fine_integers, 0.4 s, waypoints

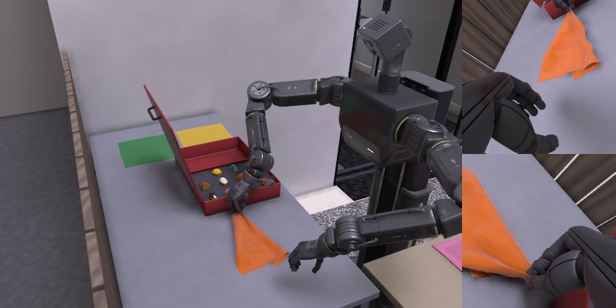R 542 -101 47, 1 0 -100, 100 10 1, 0, tips 11 31 106, 17 41 105, 4 44 106, -11 38 102, -23 40 92. L 494 277 108, 2 -2 -100, -65 76 -3, 35, tips 13 -16 104, 18 -63 105, 3 -63 105, -11 -64 102, -24 -65 92. Base. Camera 978 946 951, -31 -80 -51, -93 37 -2
54188,-10083,4748,21051,23159,105,0,1109,3058,10556,1707,4131,10520,369,4390,10590,-1071,3833,10223,-2319,3979,9164,49445,27731,10804,-10863,29367,-422,3492,1252,-1553,10430,1806,-6280,10518,314,-6331,10520,-1054,-6365,10208,-2354,-6511,9193,0,0,0

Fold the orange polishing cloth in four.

54173,-10081,4668,21056,23160,102,0,1343,4600,10069,1662,3420,10238,390,3882,10346,-1069,3903,10219,-2333,4005,9162,52029,23451,9804,-14225,27811,-531,3493,1259,-1561,10431,1804,-6285,10515,318,-6443,10518,-1020,-6372,10176,-2346,-6459,9159,-10,0,0
